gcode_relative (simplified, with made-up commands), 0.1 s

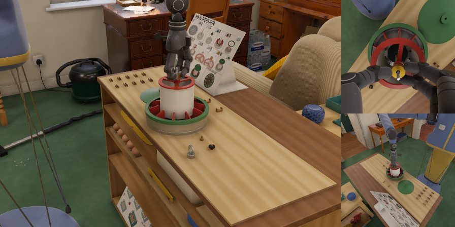R 644 -269 187, 1 1 -100, 79 62 1, 17, tips 0 -23 159, 15 20 159, -15 15 160. Base. Camera 66 -1439 706, 38 81 -46, 90 -43 -1

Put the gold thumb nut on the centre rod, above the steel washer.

G91 G1 X-1.2 Y0.0 Z-0.2 A0.1 B0.1 C-9.9 S2.5
